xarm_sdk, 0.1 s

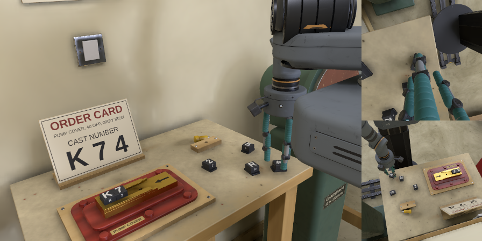R 344 -83 901, 0 0 -100, -88 -47 0, 48. Base. Camera -86 520 1318, 77 -51 -38, -58 -82 -6
arm.set_servo_cartesian([344.4, -83.1, 901.3, 180.0, 0.3, -62.0])
arm.set_gripper_position(321)
base.move(0.0, 0.0, 0.0)

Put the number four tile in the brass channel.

arm.set_servo_cartesian([343.3, -87.2, 890.3, 180.0, 0.3, -62.0])
